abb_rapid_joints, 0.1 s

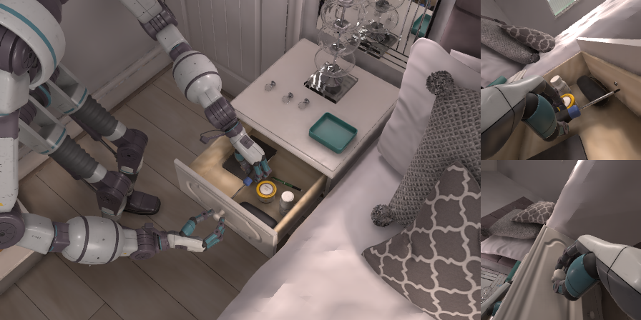R joints 12 33 -35 79 29 34 94, 492 -168 551, 46 89 0, 87 -46 -18, 22, tips 22 37 153, 34 80 154, 9 77 154. L joints 32 29 -48 100 -1 -42 36, 580 29 560, 16 -8 -98, -90 40 -17, 25, tips 22 -33 153, 33 -77 154, 10 -80 154. Torso joints 463. Base. Camera 793 -896 2018, -15 55 -82, 97 23 -3
T_ROB_R: MoveAbsJ [11.6,32.7,-35.2,79.1,28.6,33.7,93.6], vmax, fine, tool0;
T_ROB_R: g_MoveTo 21.7;
T_ROB_R: Set_thumb [22.1,36.5,152.9];
T_ROB_R: Set_index [33.6,79.9,154.2];
T_ROB_R: Set_middle [9.2,77.3,154.0];
T_ROB_L: MoveAbsJ [31.6,28.6,-47.6,100.3,-0.9,-41.7,35.7], vmax, fine, tool0;
T_ROB_L: g_MoveTo 25.0;
T_ROB_L: Set_thumb [21.7,-33.2,153.3];
T_ROB_L: Set_index [33.3,-77.3,154.4];
T_ROB_L: Set_middle [9.8,-79.9,154.0];
Set_torso [463.3];
Set_base [0.0,0.0,0.0];

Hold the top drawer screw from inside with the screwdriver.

T_ROB_R: MoveAbsJ [11.4,32.9,-35.3,79.1,28.6,33.9,93.7], vmax, fine, tool0;
T_ROB_R: g_MoveTo 7.1;
T_ROB_R: Set_thumb [25.8,73.2,138.3];
T_ROB_R: Set_index [30.8,61.6,148.1];
T_ROB_R: Set_middle [8.0,60.8,146.6];
T_ROB_L: MoveAbsJ [31.5,28.3,-47.6,100.3,-1.1,-41.8,35.7], vmax, fine, tool0;
T_ROB_L: g_MoveTo 10.1;
T_ROB_L: Set_thumb [25.7,-71.4,139.1];
T_ROB_L: Set_index [30.8,-59.9,148.4];
T_ROB_L: Set_middle [8.3,-62.6,147.1];
Set_base [-0.1,-0.1,0.0];
